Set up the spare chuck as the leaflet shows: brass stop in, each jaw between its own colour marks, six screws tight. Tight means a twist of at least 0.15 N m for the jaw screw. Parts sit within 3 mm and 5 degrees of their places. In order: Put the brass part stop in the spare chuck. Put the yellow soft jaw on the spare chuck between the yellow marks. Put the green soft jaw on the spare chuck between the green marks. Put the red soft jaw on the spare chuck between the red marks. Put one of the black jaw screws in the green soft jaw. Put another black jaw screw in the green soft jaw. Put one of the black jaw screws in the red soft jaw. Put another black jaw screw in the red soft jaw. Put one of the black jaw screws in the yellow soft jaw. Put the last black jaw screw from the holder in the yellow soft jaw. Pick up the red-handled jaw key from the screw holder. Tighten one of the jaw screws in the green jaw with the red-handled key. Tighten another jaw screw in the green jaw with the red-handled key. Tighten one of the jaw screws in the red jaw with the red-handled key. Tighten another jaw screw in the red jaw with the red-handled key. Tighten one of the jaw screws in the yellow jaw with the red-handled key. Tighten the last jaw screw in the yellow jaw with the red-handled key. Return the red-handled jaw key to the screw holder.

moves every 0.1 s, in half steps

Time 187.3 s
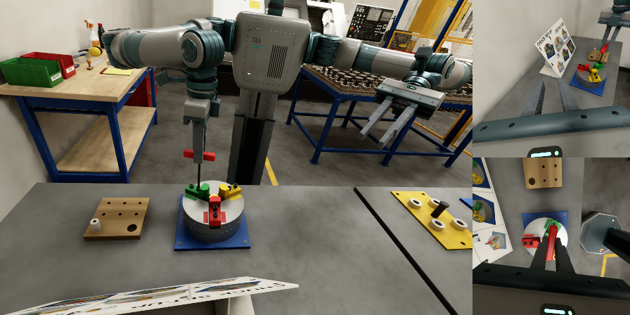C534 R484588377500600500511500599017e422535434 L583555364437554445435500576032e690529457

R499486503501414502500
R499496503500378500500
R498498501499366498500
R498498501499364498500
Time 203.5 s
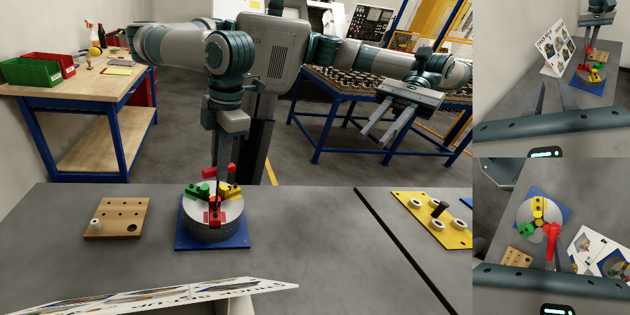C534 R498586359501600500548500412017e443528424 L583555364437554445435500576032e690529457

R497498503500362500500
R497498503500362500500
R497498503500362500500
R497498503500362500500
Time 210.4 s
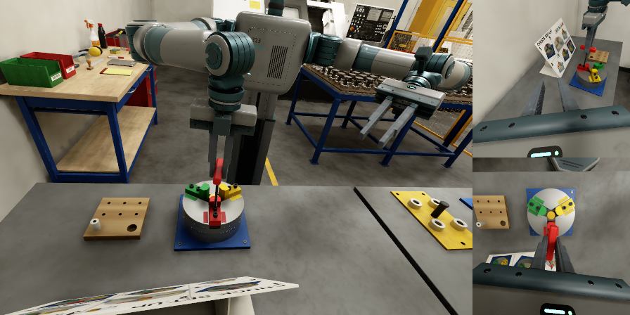C534 R498586359500600500600500506017e443527424 L583555364437554445435500576032e690529457

R499498503498408501500
hold
R499498503500484500500
R497498503
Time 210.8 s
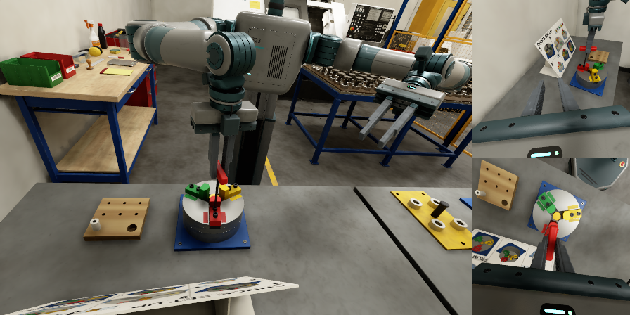C534 R498586359500600500593500535017e443527424 L583555364437554445435500576032e690529457

hold
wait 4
R498498505
hold
hold
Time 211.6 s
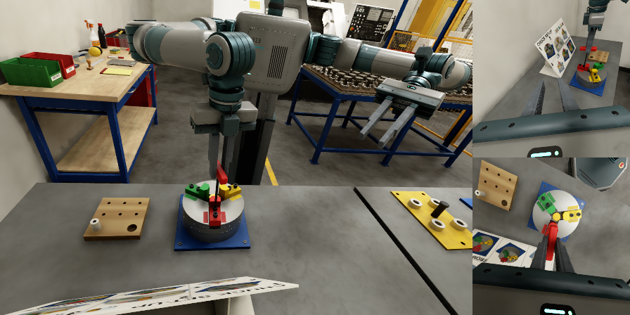C534 R498586359500600500593500536017e442527424 L583555364437554445435500576032e690529457

hold
R496500502
R497504499497500499500
R498508501
R498510501497506499500
R497508503500544500500
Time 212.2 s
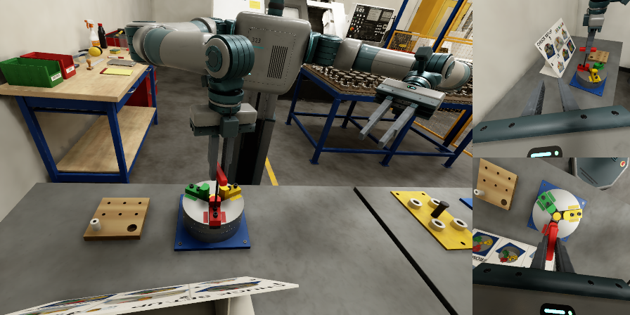C534 R498587359500600499593500536017e442528424 L583555364437554445435500576032e690529457

R496504502500590500500
R499500503500622500500
R499498503500634500500
R499498503500636500500
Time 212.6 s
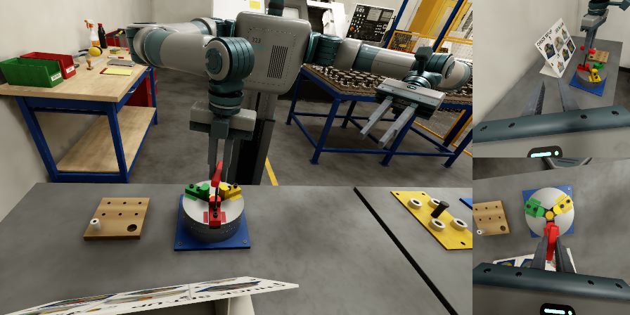C534 R498588359500600500597500475017e442529424 L583555364437554445435500576032e690529457

R497498503499638498500
R497498503499638498500e507516497
R497498503499638498500
R499498503500638500500
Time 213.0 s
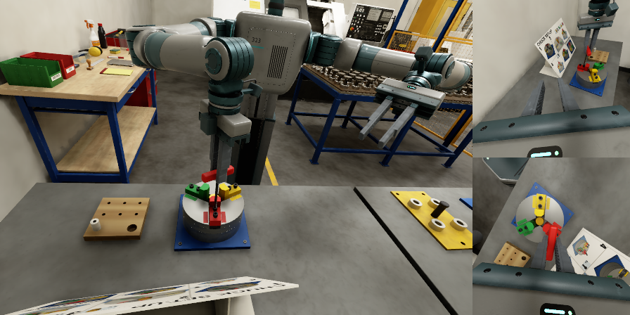C534 R498588359500600500548499412017e442531424 L583555364437554445435500576032e690529457

R499498503500638500500
R499498503500636500500
R497498503499636498500
R496498502499636498500
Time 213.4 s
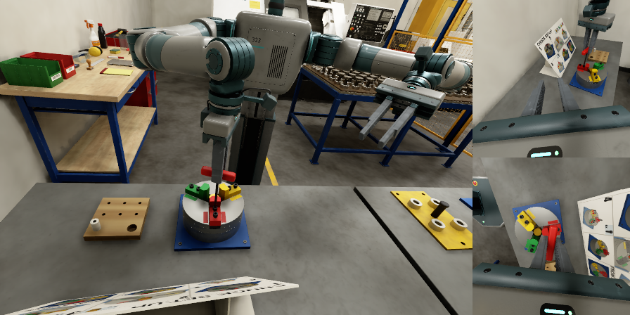C534 R498588359500600500478500402017e443532424 L583555364437554445435500576032e690529457

R496498502499638498500
R498498501500638500500
R499498503500638500500
R499500503500638500500
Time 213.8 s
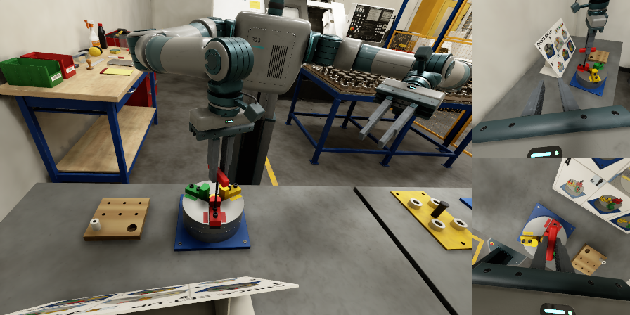C534 R498588359500600500409500459017e443533424 L583555364437554445435500576032e690529457

R497500503497638499500
R497500503497638499500
R497500503499638498500
R498500501499638498500
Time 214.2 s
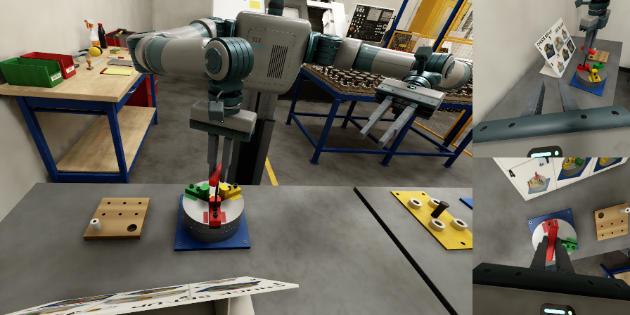C534 R498588359500600499404500529017e443534424 L583555364437554445435501576032e690529457

R498500501500636500500
R499500503500636500500
R497500503499638498500
R497500503499638498500
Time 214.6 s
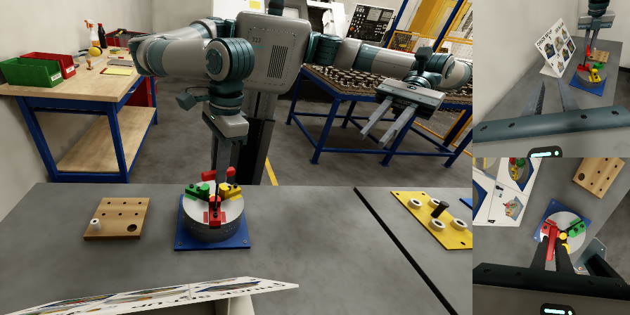C534 R498588359500600499465500594017e443536424 L583555364437554445435500576032e690529457

R496498502499630498500
R498490501500592500500
R498482501500542500500
R499480503498470501500
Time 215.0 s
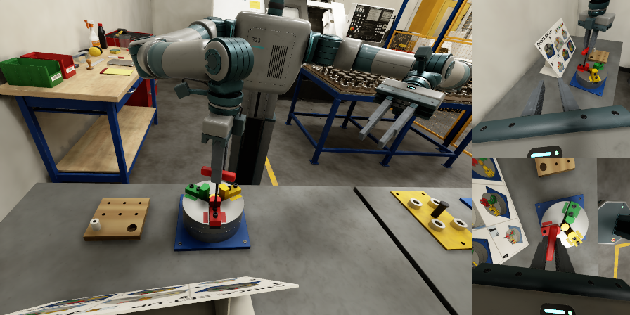C534 R498588359500600500524500597017e444537423 L583555364437554445435500576032e690529457

R497484503498414501500
R498494505500378500500
R497498503500366500500
R498498501500364500500
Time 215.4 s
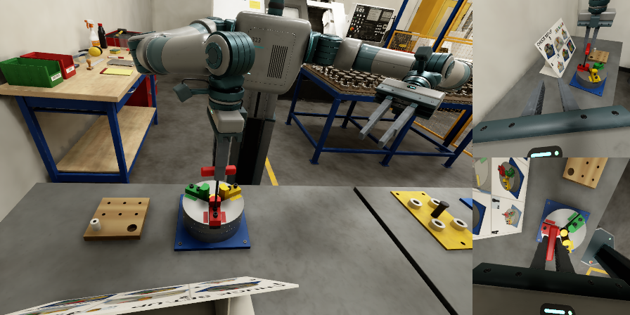C534 R498586359500600500465500594017e444534423 L583555364437554445435501576032e690529457

R498498501500364500500
R499496503500362500500
R499496503500362500500
R497498503498362501500
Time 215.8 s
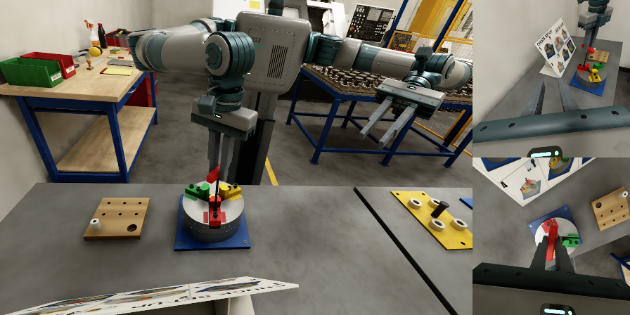C534 R498586358500600500408500538017e443532423 L583555364437554445435500576032e690529457

R497500503500362500500
R499498503499362498500
R499498503500362500500
R499498503500362500500
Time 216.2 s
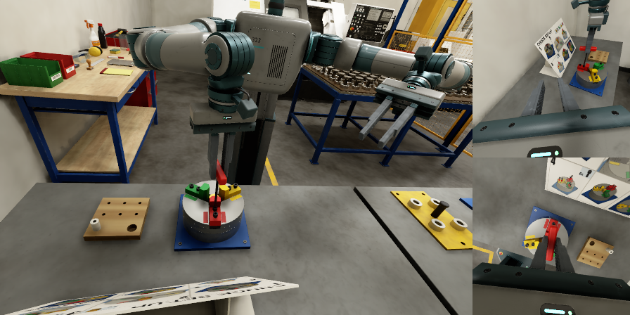C534 R498586358500600500409500458017e443531424 L583555364437554445435500576032e690529457

R499498503500362500500
R500498504500362500500
R500498504500362500500
R498498505500362500500
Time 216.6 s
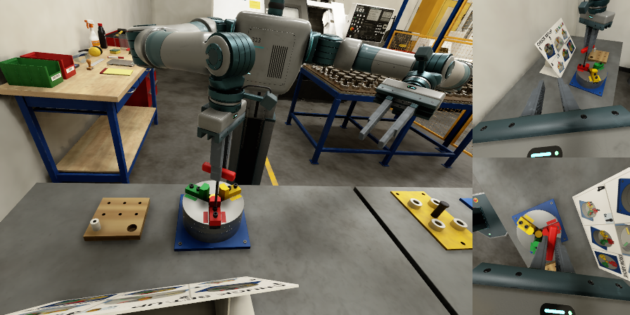C534 R498586358500600500460500409017e443530424 L583555364437554445435500576032e690529457

R497498503500362500500
R497498503500362500500
R497498503500362500500
R499498503500362500500
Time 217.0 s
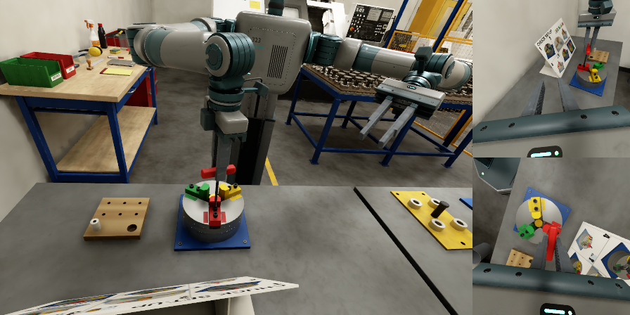C534 R498586359500600500549500413017e443529424 L583555364437554445435500576032e690529457

R497498503500362500500
R497498503500362500500
R497496503500362500500
R497496503500362500500
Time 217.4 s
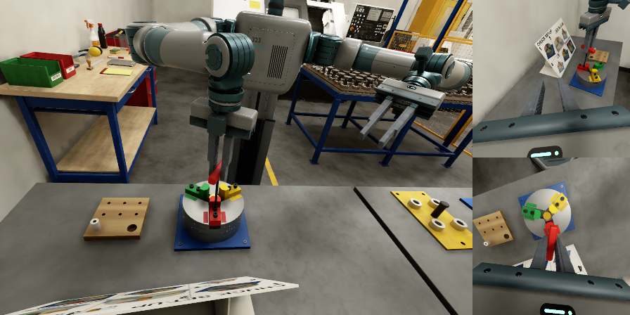C534 R498586359500600500597500477017e442528424 L583555364437554445435500576032e690529457

R497498503498370501500
R499498503498408501500
hold
hold
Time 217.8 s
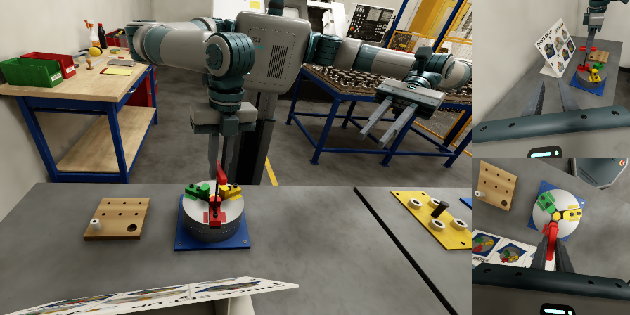C534 R498586359500600499593500536017e442528424 L583555364437554445435500576032e690529457

hold
R497498503
R497498503500498500500
R497500503
R497502503
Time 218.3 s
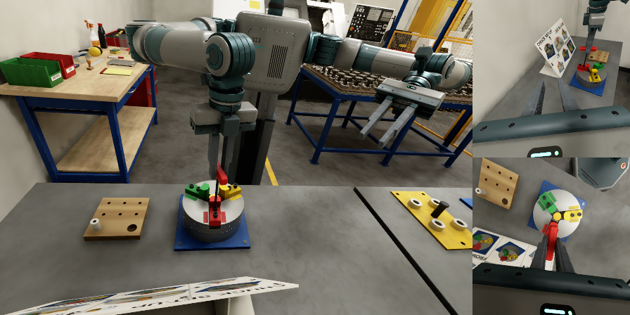C534 R498586359500600500593500537017e442527424 L583555364437554445435500576032e690529457

R497508503501500497500
R499510503501508497500
R499508503499546498500
R499504503500590500500
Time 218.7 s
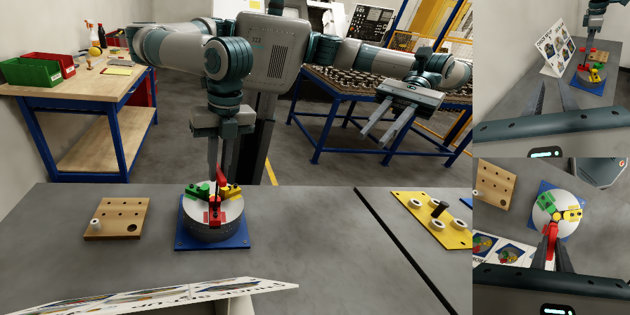C534 R498588359501600500595499531017e442529424 L583555364437554445435500576032e690529457

R499500503500622500500
R499500503502634499500
R497500503502636499500
R497500503500638500500e509512496
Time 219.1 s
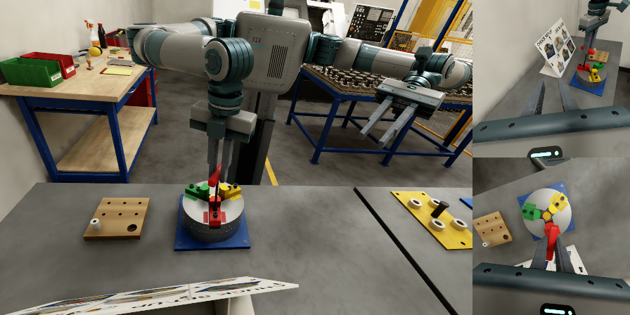C534 R498588359500600500590500457017e442529424 L583555364437554445435500576032e690529457

R497500503500638500500
R497500503500638500500
R497500503500638500500
R499500503500638500500
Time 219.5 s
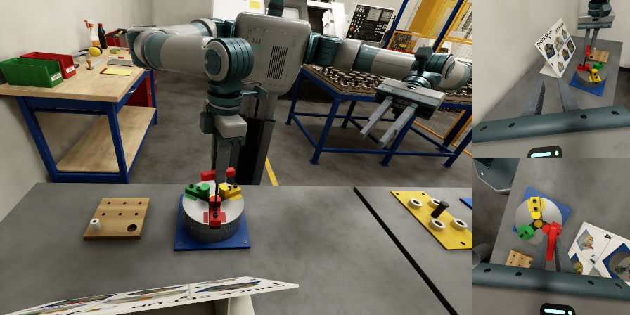C534 R498588359500600500530500405017e442531424 L583555364437554445435500576032e690529457

R499500503500638500500
R499500503502638499500
R497500503500638500500
R497500503500638500500
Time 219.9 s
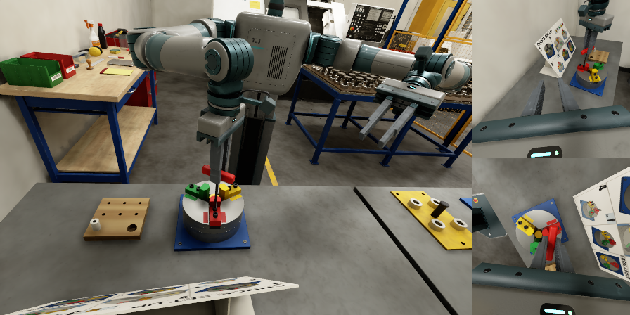C534 R498588359500600500450500413017e443532424 L583555364437554445435500576032e689529457

R497500503500638500500
R497500503500638500500
R497500503502638499500e510516498
R497500503502638499500
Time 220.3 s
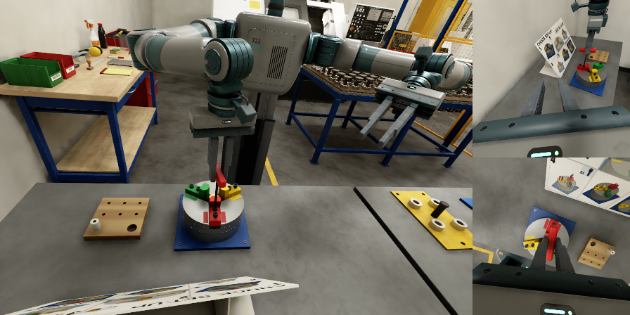C534 R498588359500600500405500468017e443533424 L583555364437554445435500576032e689529457

R497500503502638499500
R499500503500638500500
R499500503500638500500
R499500503500638500500
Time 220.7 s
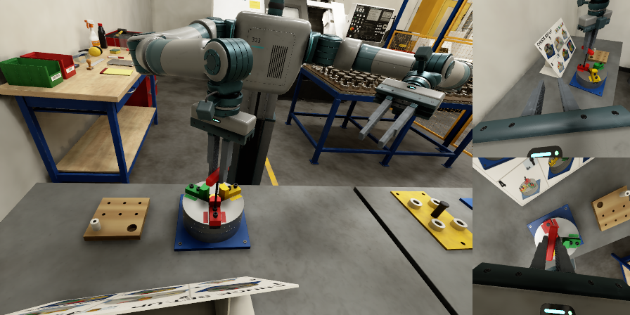C534 R498588359500600500417500556017e443535424 L583555364437554445435500576032e690529457

R497500503500638500500
R497500503502638499500
R497500503502636499500
R497498503502630499500
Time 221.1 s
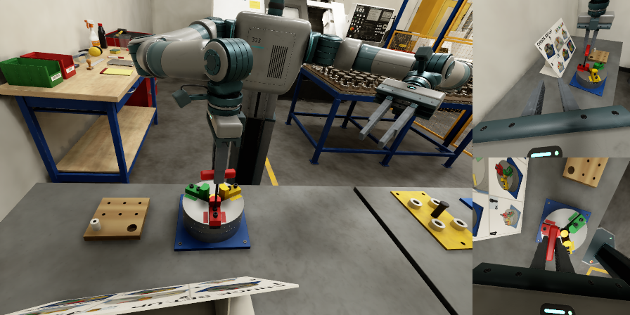C534 R497588359501600500485500599017e444536424 L583555364437554445435500576032e690529457

R499490503500592500500
R499482503500542500500
R499480503500470500500
R497484503500414500500
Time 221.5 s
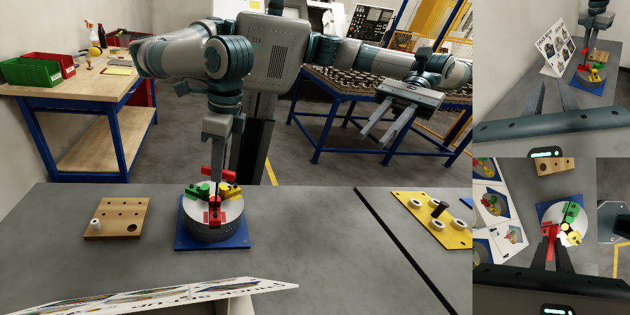C534 R498587358501600500519500598017e444536423 L583555364437554445435500576032e690529457

R497494503498378501500
R497498503497366499500
R498498501497362499500
R499498503499362498500
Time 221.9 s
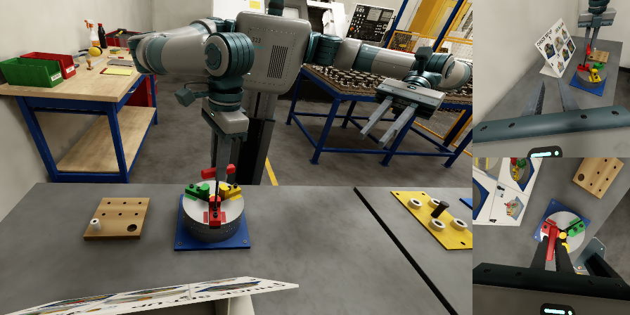C534 R497586359500600500446500584017e443534424 L583555364437554445435500576032e690529457

R499498503500362500500
R499498503500364500500
R499498503498362501500
R499498503497362499500
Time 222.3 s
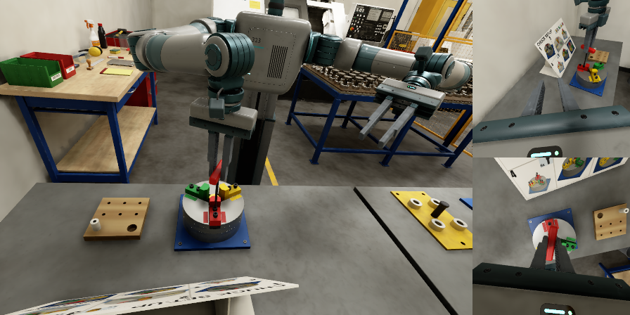C534 R498586358500600500404500528017e443532423 L583555364437554445435500576032e690529457

R497498503499362498500
R497498503499362498500
R499498503500362500500
R499498503498362501500
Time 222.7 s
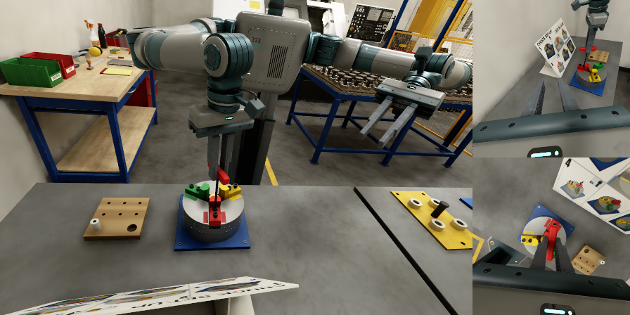C534 R498586358501600500414501449017e443531424 L583555364437554445435500576032e690529457

R500496504498362501500
R500496504500362500500
R498498505500362500500
R497498503500362500500
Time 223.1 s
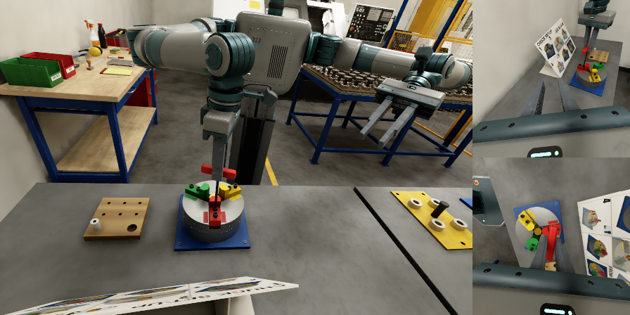C534 R498586359500600500480500402017e443530424 L583555364437554445435500576032e690529457

R497500503500362500500
R499498503500362500500
R499498503500362500500
R499498503500362500500
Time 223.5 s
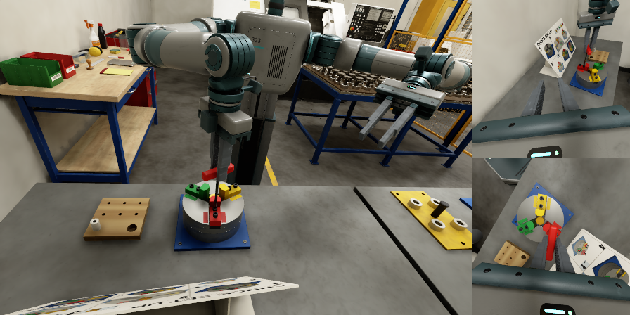C534 R498586359500600500566500425017e443529424 L583555364437554445435500576032e690529457

R497498503500362500500
R497498503499362498500
R497498503499362498500
R497498503497370499500
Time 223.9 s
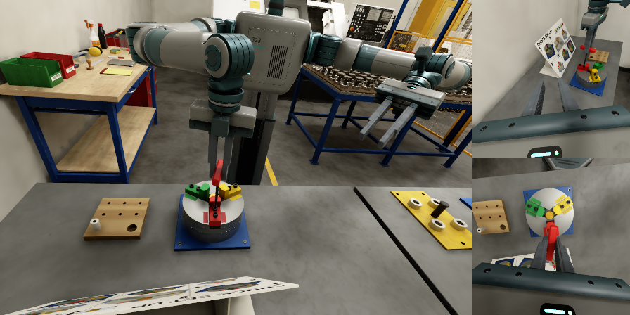C534 R498587359501600500600499498017e442528424 L583555364437554445435500576032e690529457

R497496503498408501500
hold
hold
R499498503500496500500
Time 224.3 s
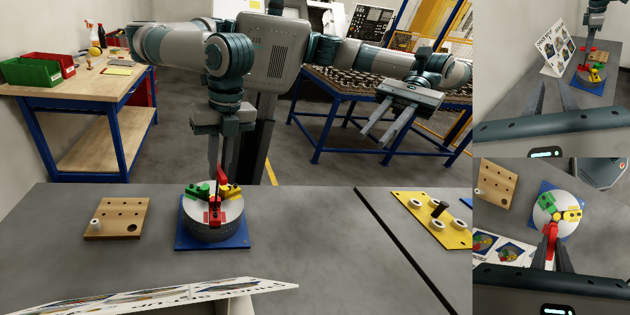C534 R498586359500600500593500537017e442528424 L583555364437554445435500576032e690529457

hold
hold
R497500503
R497504503
R497508503
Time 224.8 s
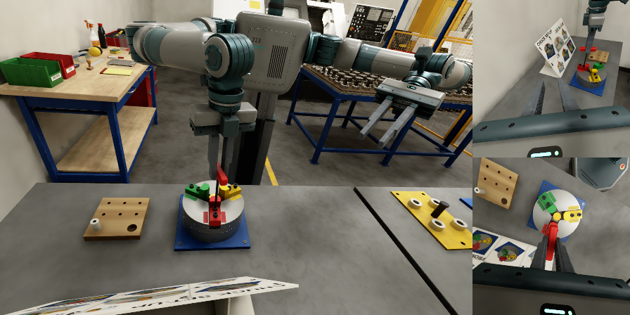C534 R498587359500600500593500538017e442528424 L583555364437554445435500576032e690529457

R497512503500508500500
R497508503500546500500
R497504503500588500500
R497500503500620500500
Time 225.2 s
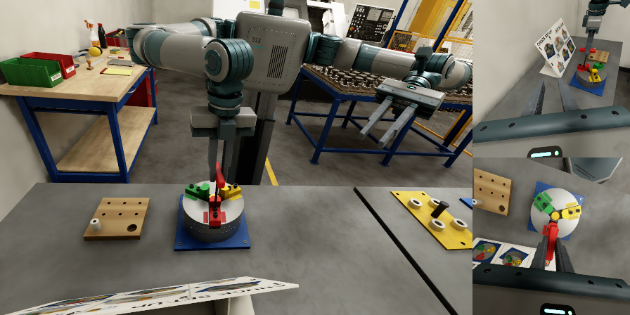C534 R498588359500600500599500516017e442529424 L583555364437554445435500576032e690529457

R497498503500632500500e511514495
R499498503500636500500
R499498503502636499500
R497498503500636500500
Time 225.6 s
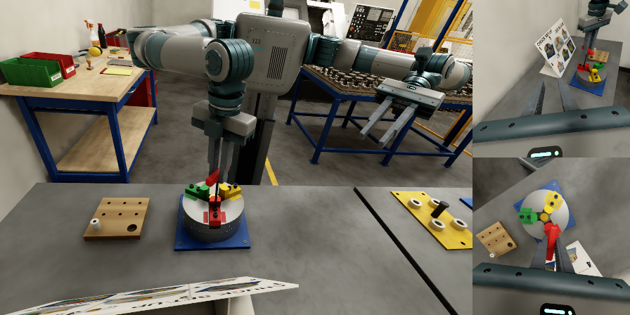C534 R498589359500600500581500441017e443531424 L583555364437554445435500576032e689530457

R497498503500636500500
R497498503500636500500
R497498503500636500500
R497498503500636500500
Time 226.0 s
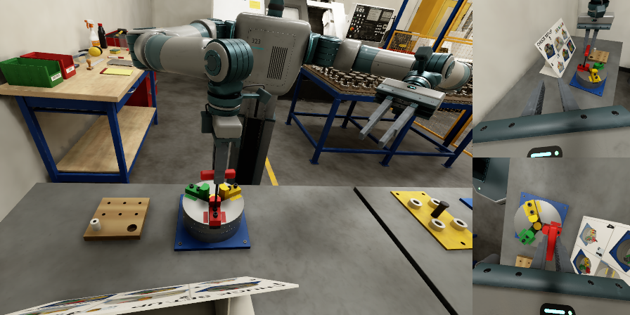C534 R498589359501600500512500401017e442532424 L583555364437554445435500576032e689529457

R499498503500636500500
R499498503500636500500
R497498503500636500500
R497498503500636500500
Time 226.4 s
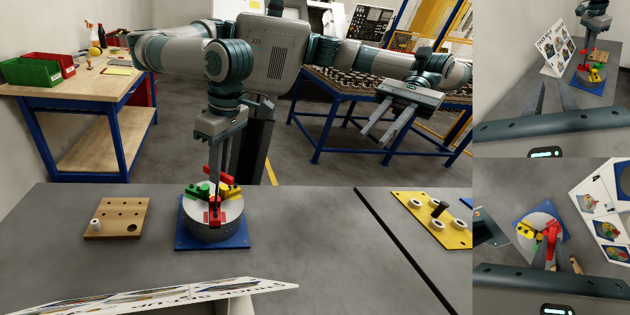C534 R498589359500600500437500423017e443533424 L583555364437554445435500576032e689529457

R497498503500636500500
R497498503500636500500
R497498503500636500500
R497500503500636500500
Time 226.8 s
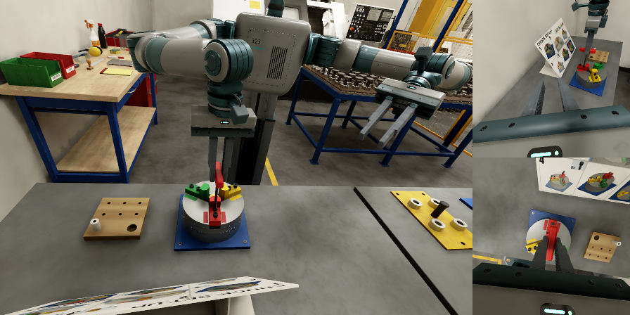C534 R498589359500600500400500493017e443534424 L583555364437554445435500576032e689529457

R497500503500636500500e512516497
R497500503501636502500
R499500503501636502500
R497498503500636500500
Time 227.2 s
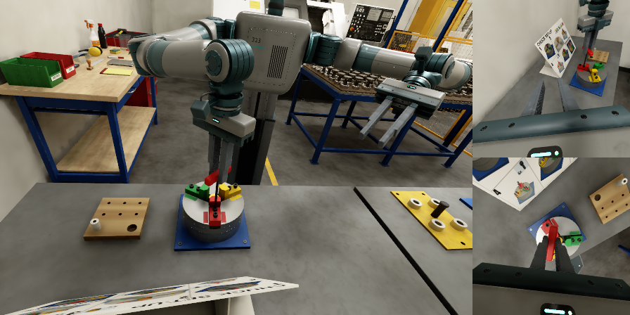C534 R498589359500600500420500560017e444536424 L583555364437554445435500576032e690529457

R497498503500628500500
R497498503500592500500
hold
R497498503500518500500
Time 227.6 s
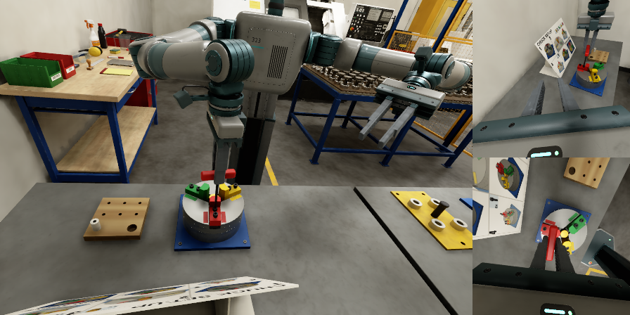C534 R498589359500600500475500597017e444537424 L583555364437554445435500576032e690529457

hold
hold
R497498503500490500500
R497496503500476500500
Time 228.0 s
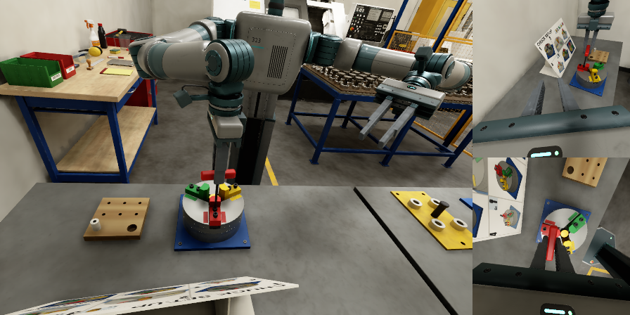C534 R498589359500600500476500597017e444537424 L583555364437554445435500576032e690529457

R497484503500466500500
R498470501500458500500e504468498
R498468501500436500500e505456496
R500476500500410500500
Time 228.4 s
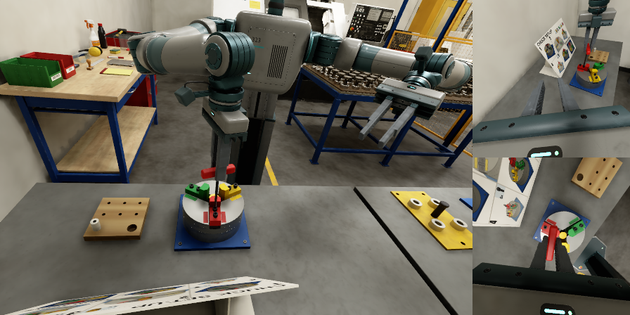C534 R497585358500600500452500588017e444533423 L582555364437554445435501576032e690529457

R500488500500390500500
R499490498499382498500
R498492496499380498500
R497494497499380498500
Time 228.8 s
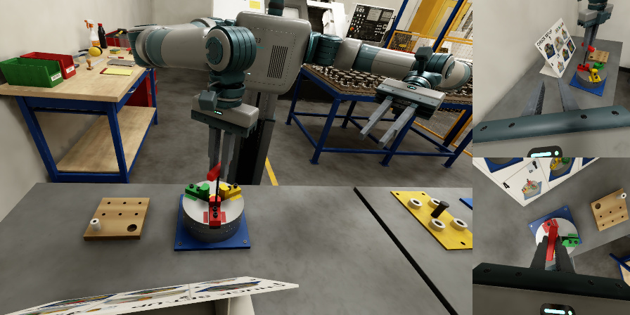C534 R498584358500600500411500547017e444530423 L583555364437554445435500576032e690529457

R498496496500380500500
R498494496500380500500
R500494496500380500500
R500494496499378498500
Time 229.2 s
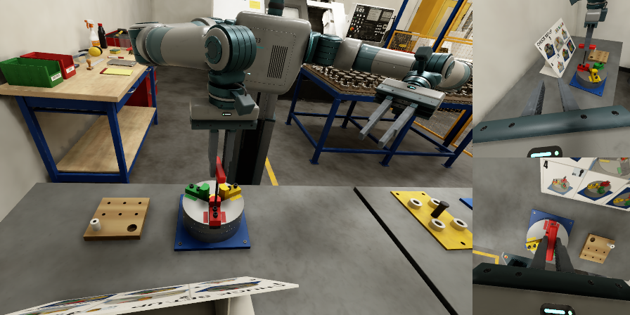C534 R498583357500600500403500477017e445528423 L583555364437554445435500576032e690529457

R500496496497378499500
R498496496498378501500
R498496496498380501500
R498496496500380500500
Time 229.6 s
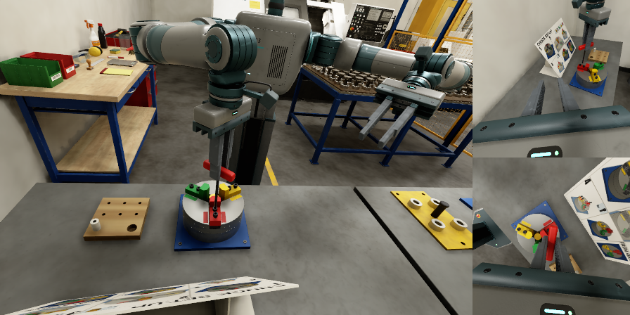C534 R498583355500600500443500418017e446527423 L583555364437554445435500576032e690529457

R500498496500380500500
R500498496500378500500
R500498496500378500500
R498498496500378500500
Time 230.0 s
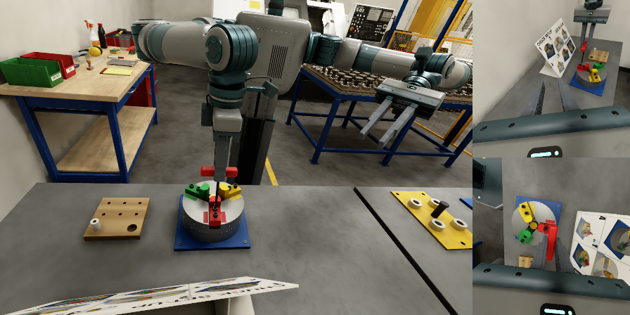C534 R498583354500600500520500402017e447526422 L583555364437554445435500576032e690529457

R498500496500380500500
R497502499500382500500
R499508498500396500500
R498510501500414500500
